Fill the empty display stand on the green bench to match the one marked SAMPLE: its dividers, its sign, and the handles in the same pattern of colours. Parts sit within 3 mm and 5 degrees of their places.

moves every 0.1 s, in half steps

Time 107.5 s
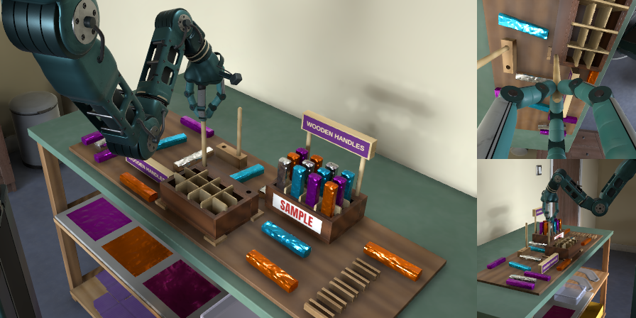C532 R482645533498600501410499457006t500490652i509505652m488507652e450626474

R500510500i485493491
R500510500i485493491
R500510500i485493491
R500512500i485493491
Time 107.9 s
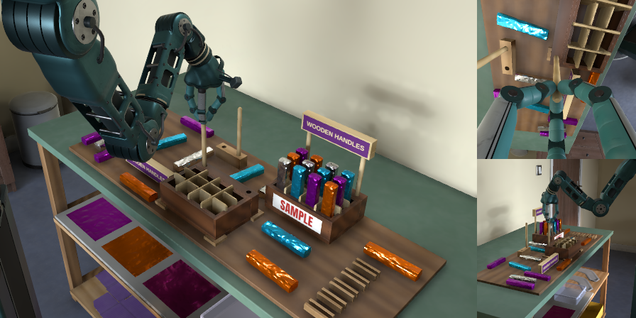C532 R482647533498600502410499457006t500490652i509505652m488507652e450627473

R500512500i485493491
R500510500i485493491
R500510500i485493491
R500510500i485493491
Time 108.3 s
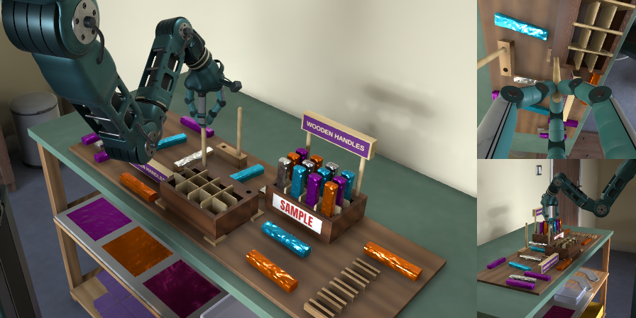C532 R482650533498600501410499457006t500490652i509505652m488507652e450628472

R500510500i485493491
R500510500i485493491
R500510498i485493491
R500510498i485493491
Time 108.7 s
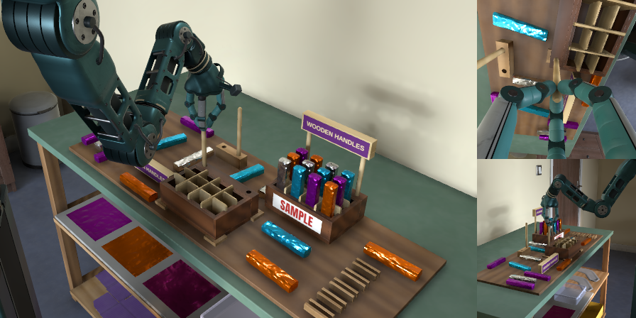C532 R482652533498600501410499457006t500490652i509505652m488507652e449628471

R500512500i485493491
R500512500i485493491
R500510500i485493491
Ri485493491
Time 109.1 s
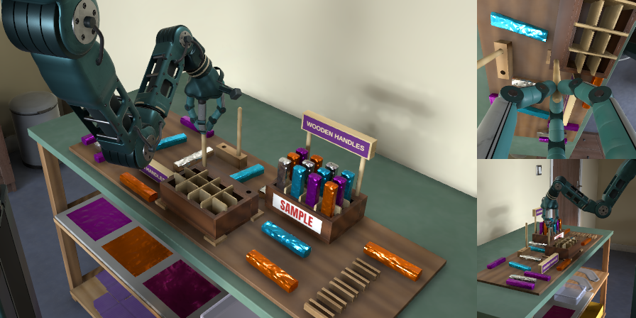C532 R482654533498600502410499457006t500490652i509505652m488507652e449629470

Ri485493491
Ri485493491
Ri484493491
R500502500t500508496i488495494m513492493
Rt500503499i496498498m504497498
R500500500t500499500i501500500m499500500
Rt500499500
Rt500498500i501501500m499501500
R500500500t500498500i502501500m498501500
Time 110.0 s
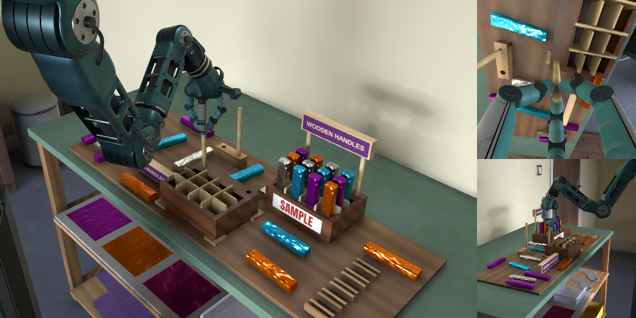C532 R482654533498600502410499457011t500488652i511507652m486508652e449629470

R500498500t500493500i505503500m495503500
R500490500t500493500i506504500m495503500
R500482500t500494500m497502500
R500470500m499500500
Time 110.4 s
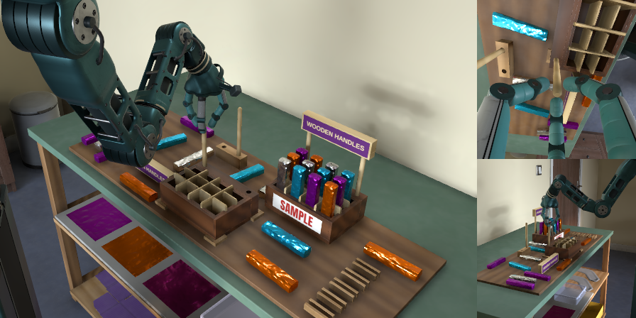C532 R482651533498600502410499457024t500480652i517510652m482511652e449628471

R500462500
R500474500
R500490500
hold
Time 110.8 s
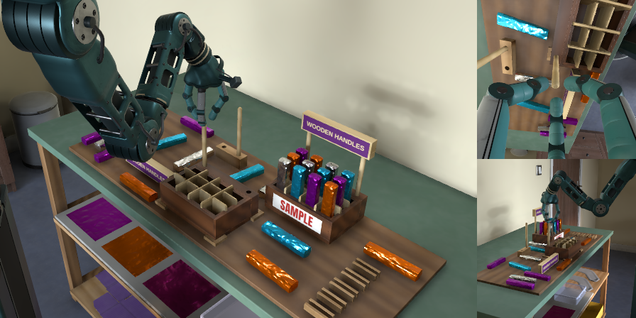C532 R482647533498600502410499457024t500480652i518510652m482511652e450627473

hold
R509486507498500500500
R520472518
R534478536498500500500
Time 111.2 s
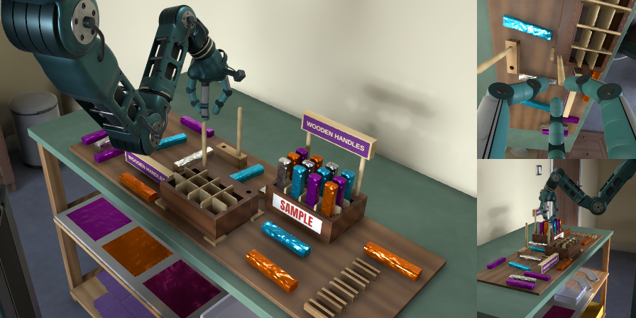C532 R484644535498600501410499457024t500480652i518510652m482511652e452625476

R544492553498500498500
R554504568
R559510574500502498500
R554512568
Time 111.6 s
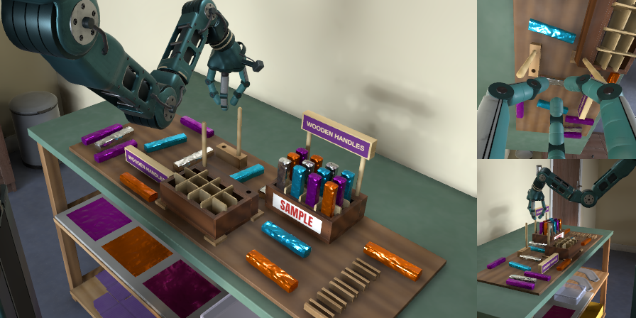C532 R496644550498600499409498458024t500480652i518510652m482511652e458615486

R547510559502500498500
R538508548
R528506537
R516502520
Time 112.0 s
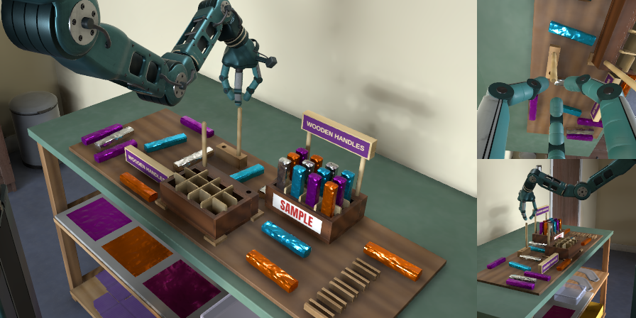C532 R504646559499600499410499457024t500480652i518510652m482511652e463606494

hold
R500500500
hold
R500504500t500497500i503502500m498501500
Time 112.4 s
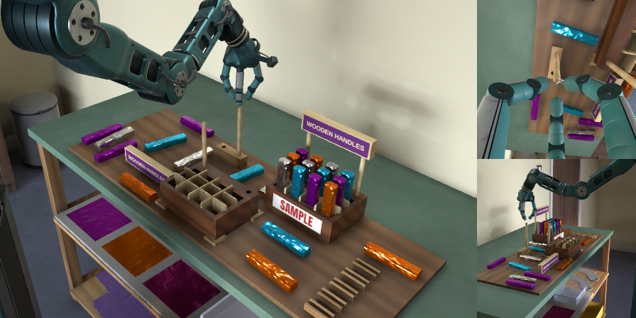C532 R504646560499600499410499457025t500480652i518510652m482511652e463605494

R498516500502500498500
R498530498i502501500
R498536498
R500534498
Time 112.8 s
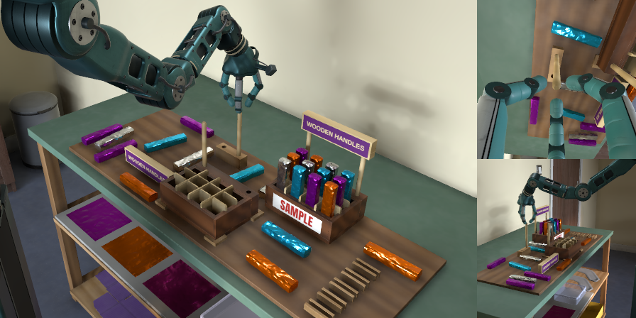C532 R504652560500600500409500457030t500477652i520512652m480512652e462607493

R500530498
R500524500
R500514500
hold
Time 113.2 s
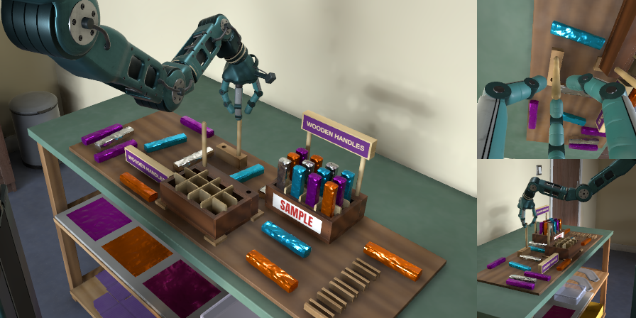C532 R504657560500600500410500457030t500477652i520512652m480512652e462608492

hold
hold
Rt500505500i496498500m504498500
hold
Rt500505500i496497500m504497500
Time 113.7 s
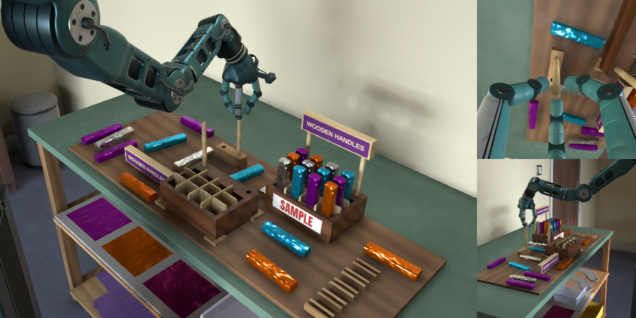C532 R504657559500600500410500457022t500481652i517510653m483510653e462608492

Rt500505500i495497500m505497500
Rt500505500
Rt500505500i495497500m505497500
Rt500505500i495497500m505497500
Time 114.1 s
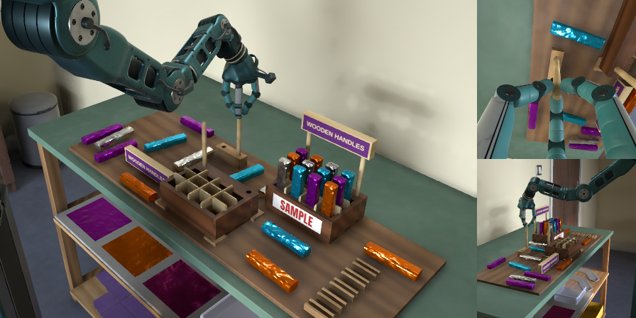C532 R504657559500600500410500457011t500487652i512507653m488507653e462608492

Rt500505500i495497500m505497500
Rt500502499i497498498m503498498
Rt500506496i491495494m509495494
Rt500511493i485491490m515491490
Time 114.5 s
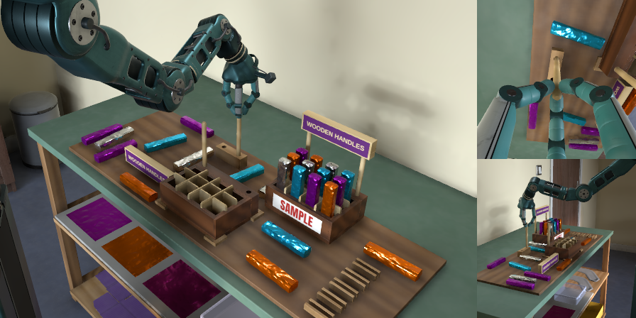C532 R504656559500600500410500457007t500489652i511506652m489506652e462608492

Rt500513493i483490489m516491489
Rt500512494i484491490m516491490
hold
R500494500
